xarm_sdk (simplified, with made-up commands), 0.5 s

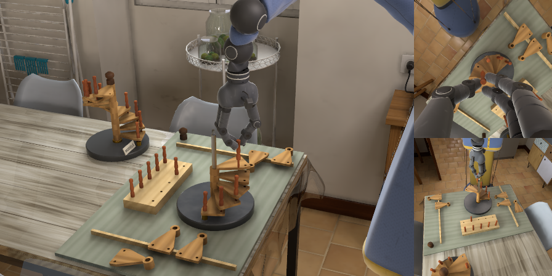R 624 -42 1010, 2 0 -100, 60 80 1, 2, tips 0 -14 176, 15 13 178, -15 8 177. Base. Camera -165 1087 1735, 55 -69 -46, -79 -61 -3
arm.set_servo_cartesian([623.6, -42.2, 1009.8, 179.3, 0.5, 143.2])
arm.set_gripper_position(11)
arm.move_thumb(0.0, -13.7, 176.4)
arm.move_index(15.2, 13.2, 178.4)
arm.move_middle(-15.2, 8.2, 177.0)
base.move(0.0, 0.0, 0.0)

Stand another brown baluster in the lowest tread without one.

arm.set_servo_cartesian([616.3, -60.2, 979.1, 180.0, 0.0, 139.9])
arm.set_gripper_position(2)
arm.move_thumb(0.0, -10.1, 174.7)
arm.move_index(15.2, 9.0, 177.2)
arm.move_middle(-15.2, 7.9, 176.8)
base.move(-0.1, -0.2, 0.0)
